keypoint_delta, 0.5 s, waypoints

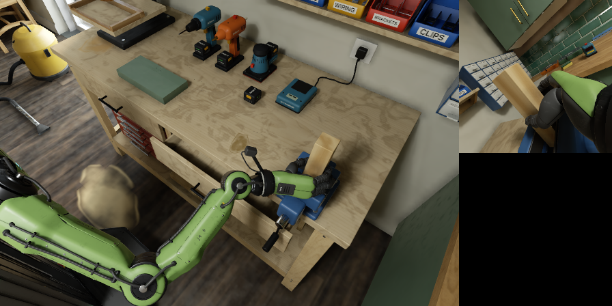R 221 584 398, 68 27 68, 72 -15 -67, 40, tips 15 17 125, 22 73 125, 4 71 126, -12 70 122. Camera 1651, -1 80 60, 100 1 0

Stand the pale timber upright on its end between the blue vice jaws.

R501501500485504513513499488t500487499i499514500m500513500r500515500
